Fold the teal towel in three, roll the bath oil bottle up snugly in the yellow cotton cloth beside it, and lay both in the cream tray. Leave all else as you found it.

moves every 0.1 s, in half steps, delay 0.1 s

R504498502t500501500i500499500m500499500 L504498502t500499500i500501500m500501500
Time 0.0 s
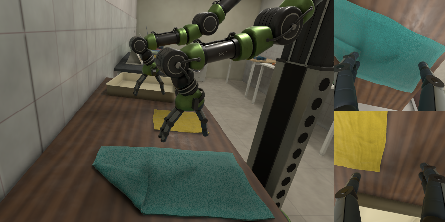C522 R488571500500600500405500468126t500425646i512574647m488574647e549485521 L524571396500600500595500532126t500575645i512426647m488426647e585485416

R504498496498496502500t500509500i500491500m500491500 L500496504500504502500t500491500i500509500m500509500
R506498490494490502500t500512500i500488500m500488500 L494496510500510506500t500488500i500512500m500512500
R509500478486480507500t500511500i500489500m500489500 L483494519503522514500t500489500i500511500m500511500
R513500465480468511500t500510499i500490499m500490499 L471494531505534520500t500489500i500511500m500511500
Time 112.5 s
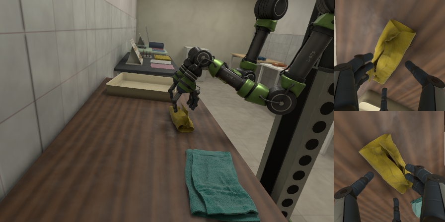C522 R529580502506599484596490473069t500456646i512542647m488542646e618549539 L532580477504599517408511462069t500544645i512457646m488458646e621549443

R507510496499458503500 L507510508501542502500
R506518498500460500500 L506518504502540499500
R502522499499462496500 L503522501501538497500
R501522502501470496500 L502520499501530497500
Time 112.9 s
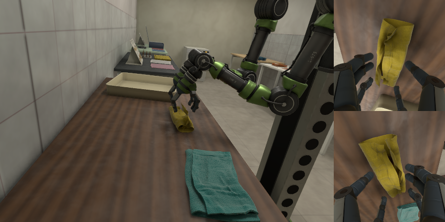C522 R530582502510599486599490498069t500456646i512542647m488542646e619549540 L532582478508598515402511486069t500544645i512457646m488458646e622549442

R500516500499478496500 L502516499501522497500
L502508499
R503502501500496500500
hold
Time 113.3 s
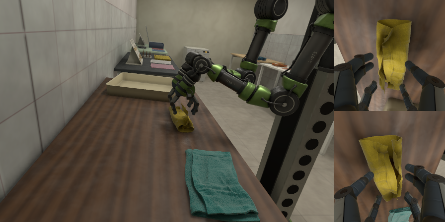C522 R530585502513598487599488507069t500456646i512542647m488542646e619549540 L532585478511598515401512496069t500544645i512457646m488458646e622549442

hold
R502498499
R502500499t500504500i500496500m500496500
R503506501499500504500t500505500i500495500m500495500 L504500499
R505512502499502511500t500505500i500495500m500495500 L506500498
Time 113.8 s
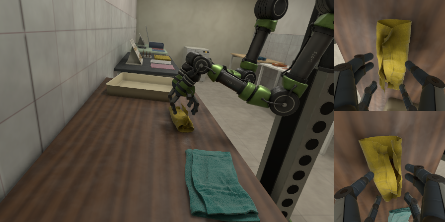C522 R530585502511598487599489507062t500460646i512539647m488539646e619549540 L533585478511598515401512496069t500544645i512457646m488458646e622549442

R510518505499502515500t500505500i500495500m500495500 L511498494
R516520505498502518500t500505500i500495500m500495500 L514498493
R519518506500502517500t500505500i500495500m500495500 L518498492499500503500
R523514505499502515500t500505500i500495500m500495500 L519500489
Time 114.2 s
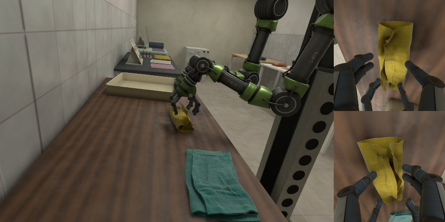C522 R532588503503599486600498506053t500465646i512535647m488534646e627550543 L534585477511598515401511495069t500544645i512457646m488458646e624550441

R523510505499502515500t500505500i500495500m500495500 L519500489
R522508503499502515500t500505500i500495500m500495500 L518500490
R520504502500502517500t500505500i500495500m500495500 L518500490499500503500
R517504500500502517500t500505500i500495500m500495500 L519502489
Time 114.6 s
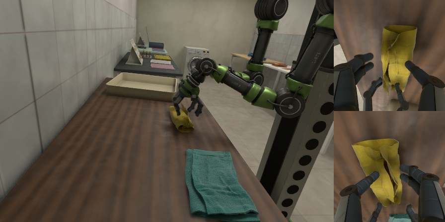C522 R535590504492599486599509505040t500471646i512528647m488528646e635551546 L538585475509599514401510495069t500544645i512457646m488458646e628550440

R516502499499502515500t500505500i500495500m500495500 L519500489
R515502499499502515500t500505500i500495500m500495500 L518500492501500502500
R511500501t500505500i500495500m500495500 L514500493
R509500501t500505500i500495500m500495500 L509498495
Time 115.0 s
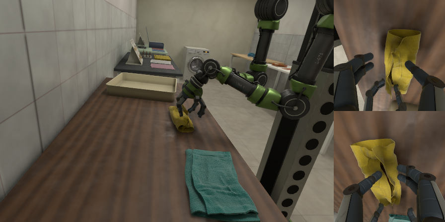C522 R537591504484598485599517504029t500477646i512523647m488523646e641551549 L540585474508599514401509495069t500544645i512457646m488458646e632550438

R506498500t500505500i500495500m500495500 L505498496
R506498500t500505500i500495500m500495500 L504500499
Rt500505500i500495500m500495500
Rt500505500i500495500m500495500
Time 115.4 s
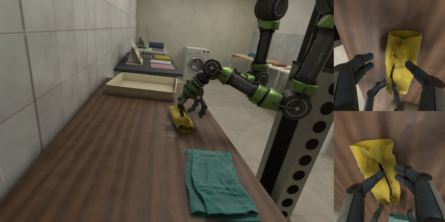C522 R538590504484598485598517504017t500483646i512517647m488517646e642550549 L541585473508599514401509495069t500544645i512457646m488458646e632551438

Rt500505500i500495500m500495500
Rt500505500i500495500m500495500
R502500499t500505500i500495500m500495500
R502502499t500505500i500495500m500495500
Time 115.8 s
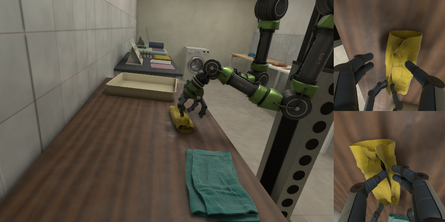C522 R538590504484598485598517504007t500488646i512512647m488512647e642550549 L541585473508599514401509495069t500544645i512457646m488458646e632551438

Rt500505500i500495500m500495500
Rt500505500i500495500m500495500
Rt500505500i500494500m500495500
R503502501t500506500i500494500m500495500
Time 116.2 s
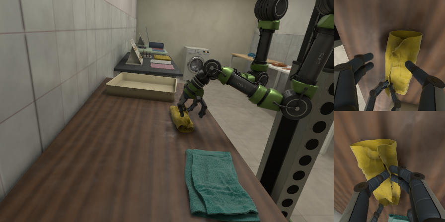C522 R538591503484598485598517504000t500493646i512507647m488507647e642550550 L541585473508599514401509495069t500544645i512457646m488458646e632551438

Ri500494499m500494499
Rt500503499i500493499m500493499
Rt500508497i500493497m500494498
Rt500512494i500490495m500491496
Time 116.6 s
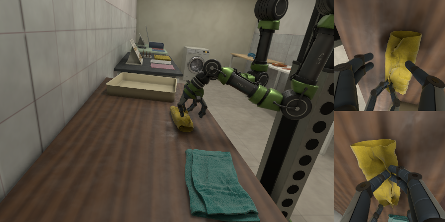C522 R538591504484598485598517504000t500493647i512506648m488505648e642550550 L541585473508599514401509495069t500544645i512457646m488458646e632551438

Rt500516492i500487494m500489495
hold
hold
hold
R506498500499500504500
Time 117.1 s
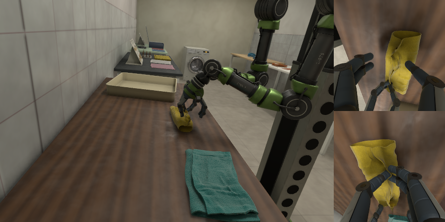C522 R538591504484598485598517504000t500494647i512505648m488504647e642550550 L541585473508599514401509495069t500544645i512457646m488458646e632551438

R513496500499502509500
R521494499498502513500
R525492500498504520500
R532490502499504522500
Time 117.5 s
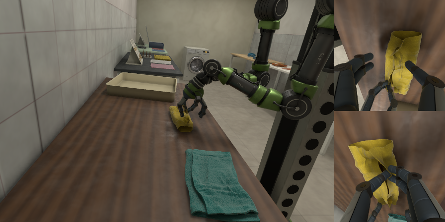C522 R541590504477596485597524502000t500494647i512505648m488504647e647550553 L541585473508599514401509495069t500544645i512457646m488458646e632551438

R532488502498504524500
R530484502499502522500
R528482501498502520500
R522484501499502515500
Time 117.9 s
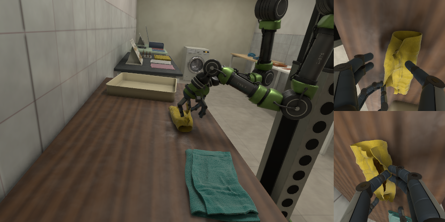C522 R545588504464592485593536500000t500494647i512505648m488504647e654548559 L541585473508599514401509495069t500544645i512457646m488458646e632551438

R515488499499502511500
R508494499
hold
hold
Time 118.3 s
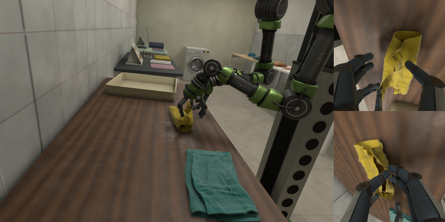C522 R547587504460590485591541499000t500495647i512505648m488504647e656547562 L541585473508599514401509495069t500544645i512457646m488458646e632551438

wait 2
L499500504t500492500i500508500m500508500
L496500512503500501500t500488500i500512500m500512500
L491502522507500502500t500488500i500512500m500512500
L488504532509500501500t500488500i500512500m500512500
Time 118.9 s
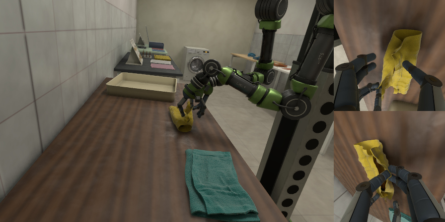C522 R547587504460590485591541499000t500495647i512505648m488504647e656547562 L540586476508598516400509496047t500533645i512468647m488468647e631550438

L486506539511500501500t500499500i500501500m500501500
L486508541511500501500t500495499i500504499m500504499
L495510535509500501500t500495500i500505500m500505500
L505512528510500503500t500495500i500505500m500505500
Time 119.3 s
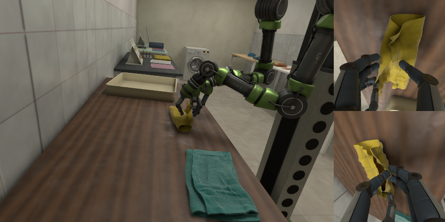C522 R547587504460590485591541499000t500495647i512505648m488504647e656547562 L537587482508597521400509496037t500527645i512473646m488473646e629550440

L519512519t500497500i500504500m500504500
L529512511504500505500t500498500
L534512507502500506500t500493498i500504499m500504499
L535512503501498508500t500498500i500501500m500501500
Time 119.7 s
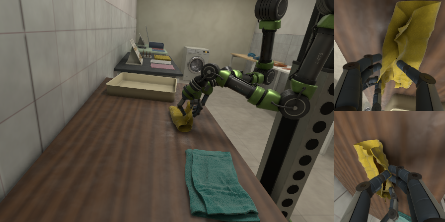C522 R547587504460590485591541499000t500495647i512505648m488504647e656547562 L541589485505597524400507496029t500523645i512477646m488477646e633551438

L532512495498496511500t500495499i500504500m500504500
L530510488496496514500t500503501i500499501m500499501
L527508480494498515500
L525506474494498513500
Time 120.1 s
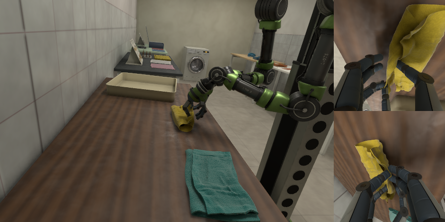C522 R547587504460590485591541499000t500495647i512505648m488504647e656547562 L546591483498597523400499494027t500522645i512478647m488478647e641551434

L523504469493498511500
L520502466493498511500
L517502464491498511500
L517500464492498513500
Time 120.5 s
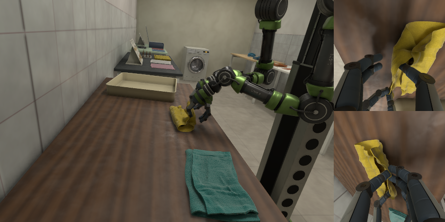C522 R547587504460590485591541499000t500495647i512505648m488504647e656547562 L549592477491598518401492493029t500524645i512477647m488477647e649550431

L518500466492498513500
L517498469494498513500
L514498474495498510500
L511500482496498508500
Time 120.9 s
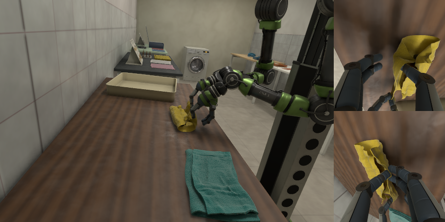C522 R547587504460590485591541499000t500495647i512505648m488504647e656547562 L552592471483598514402484493029t500524645i512477647m488477647e655549427

L505500490
hold
hold
hold
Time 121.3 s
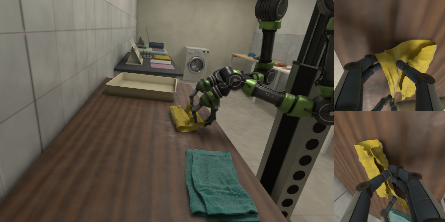C522 R547587504460590485591541499000t500495647i512505648m488504647e656547562 L552592470482597513402482492029t500524645i512477647m488477647e657549427

hold
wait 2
L503498501498498505500t500495500i500505500m500505500
L503496503498498511500
L504496505498498513500i500505500m500505500
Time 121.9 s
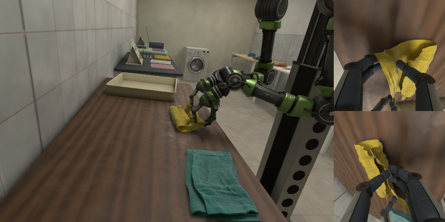C522 R547587504460590485591541499000t500495647i512505648m488504647e656547562 L552592471479597512402480492023t500520645i512480647m488480647e658548426

L504496507499498515500t500495500i500505500m500505500
L504496507499498515500i500505500m500505500
L504498507500498517500t500495500i500505500m500505500
L504496505499498515500t500495500i500505500m500506500
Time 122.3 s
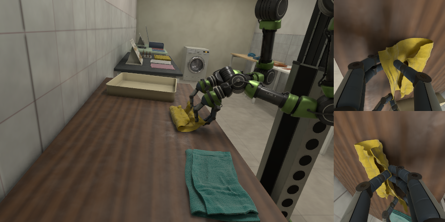C522 R547587504460590485591541499000t500495647i512505648m488504647e656547562 L553591472471595511404472491014t500516645i512485647m488485647e660547423

L504498505499498515500t500495500i500505500m500506500
L506496504499498515500t500495500i500506500m500506500
L504498507499498515500t500495500i500506500m500506500
L502496506499498511500t500495500i500506500m500506500
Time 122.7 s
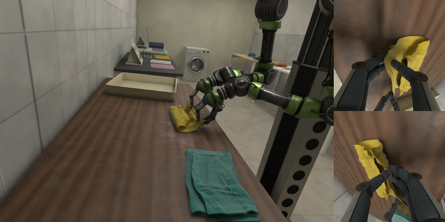C522 R547587504460590485591541499000t500495647i512505648m488504647e656547562 L553591472462592510408463490002t500510645i512490647m488491647e662547420

Lt500495500i500506500m500506500
L500496500t500495500i500506499m500506499
L499496498t500494500i500506499
Lt500496498i500504498
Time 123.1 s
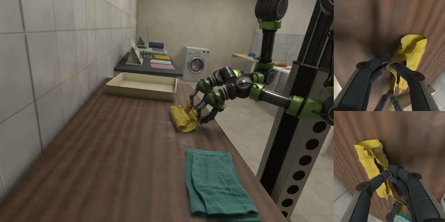C522 R547587504460590485591541499000t500495647i512505648m488504647e656547562 L553590473459591510409460489000t500507647i512495648m488494648e662546419

L500498500t500492496i500508497m500509496
Lt500487494i500511495m500513495
Lt500486493i500512495m500513494
hold
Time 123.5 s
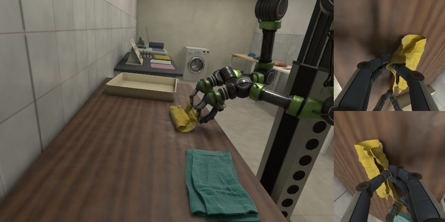C522 R547587504460590485591541499000t500495647i512505648m488504647e656547562 L553590473459591510409460489000t500507646i512496647m488495648e662547419

hold
R500496500499498498500 L497496499
R496494501501498496500 L493492498501502496500
R490492501501498489500 L484486497501502489500
R483488500502498482500 L476480498502502482500
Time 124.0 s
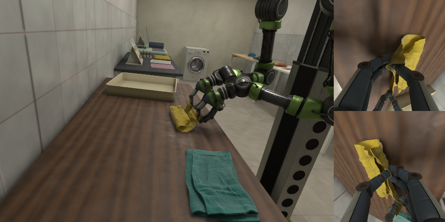C522 R546586504463592485593537500000t500495647i512505648m488504647e655547560 L551589473463592510407464490000t500507646i512497647m488496648e661547421

R475486500502498474500 L469478496502502476500
R470484500502496470500 L463476496503504472500
R466488499502494468500 L458478495502504470500
R461490498503494465500 L456482496501506466500
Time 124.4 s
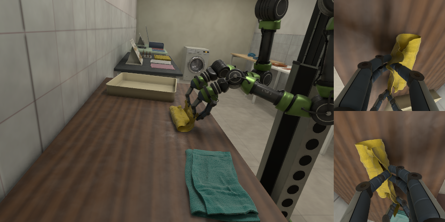C522 R542584504478596485597522502000t500494647i512505648m488504647e646550552 L545586472477596512403478491000t500507646i512497647m488496648e652550429

R459492497503494465500 L456486496503506465500
R457494498503494465500 L456490496503506465500
R459498497501496466500 L458496495503504465500
R461502498502496468500 L461500497502504468500
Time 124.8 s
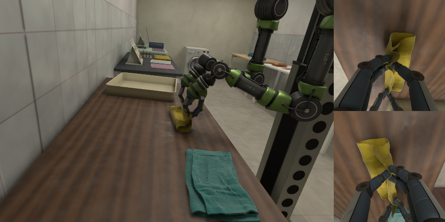C522 R535583503500599486600501506000t500494647i512505648m488504647e630551544 L538584471498599514400499494000t500507646i512497647m488496648e635551437

R466506499502496470500 L463504498500504470500
R468508498501496472500 L468506498501504472500
R474508498501496478500 L474506498501504478500
R480506498501498485500 L483504500501502485500
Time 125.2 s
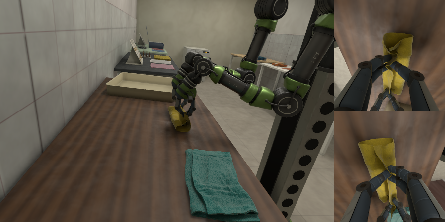C522 R529585503517598487598484508000t500494647i512505648m488503647e616549539 L532585471516598515401516497000t500507646i512497647m488496648e621549441

R489504499501498491500 L491502499501502491500
hold
L500498500
hold
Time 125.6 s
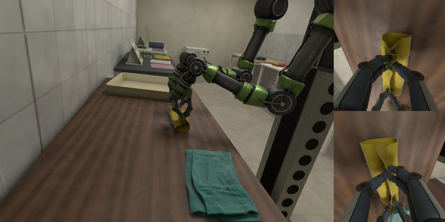C522 R528585503522597488597479509000t500494647i512505648m488503647e612548539 L531586471520597515402520498000t500507646i512497647m488496648e618548441

hold
R500500500 L500502500
R498502501 L497506499499500498500
R494506500501500497500 L493510498499500496500
R492508501501500496500 L488512496498500494500
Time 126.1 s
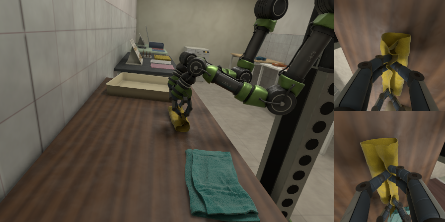C522 R527586503522597488597479509000t500494647i512505648m488503647e612548538 L530587471521597515402521498000t500507646i512497647m488496648e617548441

R487510500500500494500 L485512494500500494500
R487508500500500494500 L484510495500500494500
R487506498500500494500 L485508494500500494500
R487502500501500496500 L485504494501500496500
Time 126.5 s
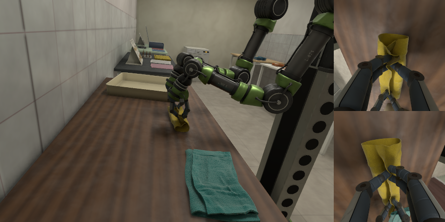C522 R525588503526596488596475509000t500494647i512505648m488503647e608547537 L527589470525596515403526498000t500507646i512497647m488496648e613547442

R490502501501500496500 L488502496
L493502498499500498500
R498500501 L497500499499500498500
hold
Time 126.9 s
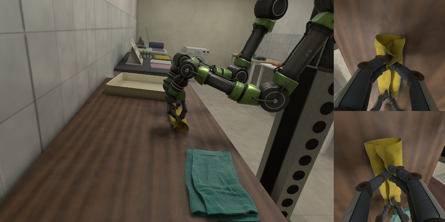C522 R523588503528595488596473509000t500494647i512505648m488503647e606546537 L525589470526595515404527498000t500507646i512497647m488496648e611546442

hold
hold
R500498500500502513500t500512494i500490495m500493496 L498498501498498513500t500489494i500508496m500510495
R497498499498504526500t500500497i500501497m500503498 L495498504499496528500t500500497i500497498m500499497
